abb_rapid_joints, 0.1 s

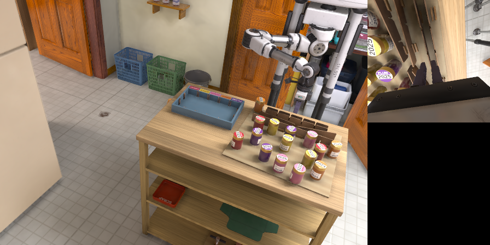R joints 66 93 -92 135 91 -87 -17, 578 10 946, 0 0 -100, -100 6 0, 14. Torso joints 689. Base. Camera 1973 -10 1783, -73 -31 -60, -43 90 6
MoveAbsJ [65.9,93.4,-91.5,135.3,91.4,-86.7,-17.2], vmax, fine, tool0;
g_MoveTo 13.8;
Set_torso [689.5];
Set_base [0.0,0.0,0.0];

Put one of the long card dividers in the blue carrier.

MoveAbsJ [65.2,91.3,-95.6,134.9,87.1,-85.2,-16.8], vmax, fine, tool0;
Set_base [0.1,0.0,0.0];
